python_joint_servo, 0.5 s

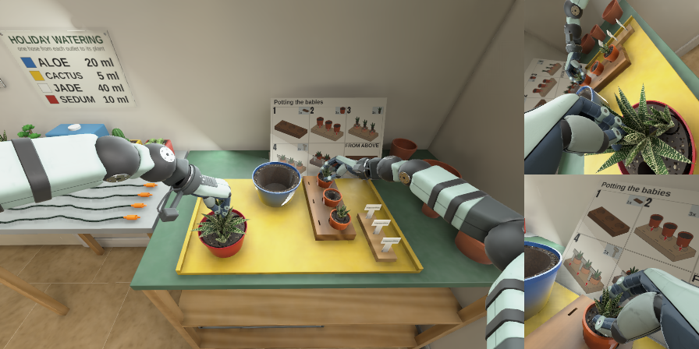R joints 96 49 75 64 21 -26 -50, 680 -251 79, 9 64 -76, 98 8 19, 14, tips 13 26 104, 20 53 105, 6 50 105, -8 37 47. L joints 140 32 44 107 22 -27 -73, 487 79 140, 5 3 -100, -33 94 1, 0, tips 14 -42 103, 21 -44 105, 5 -33 102, -8 -36 47. Torso joints 626. Base. Camera 140 -6 549, 76 -4 -64, -6 -100 0
right.servo_j([1.671, 0.852, 1.301, 1.114, 0.361, -0.450, -0.870])
right.gripper.move(0.014)
right.move_thumb(0.013, 0.026, 0.104)
right.move_index(0.020, 0.053, 0.105)
right.move_middle(0.006, 0.050, 0.105)
right.move_ring(-0.008, 0.037, 0.047)
left.servo_j([2.450, 0.559, 0.769, 1.870, 0.380, -0.478, -1.274])
left.gripper.move(0.000)
left.move_thumb(0.014, -0.042, 0.103)
left.move_index(0.021, -0.044, 0.105)
left.move_middle(0.005, -0.033, 0.102)
left.move_ring(-0.008, -0.036, 0.047)
torso.move(0.626)
base.move(0.000, 0.000, 0.000)

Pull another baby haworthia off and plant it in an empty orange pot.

right.servo_j([1.675, 0.852, 1.301, 1.115, 0.364, -0.450, -0.868])
right.gripper.move(0.034)
right.move_thumb(0.012, 0.012, 0.105)
right.move_index(0.020, 0.059, 0.105)
right.move_middle(0.006, 0.063, 0.105)
right.move_ring(-0.008, 0.036, 0.051)
left.move_thumb(0.014, -0.054, 0.097)
left.move_index(0.018, -0.035, 0.101)
left.move_middle(0.004, -0.031, 0.100)
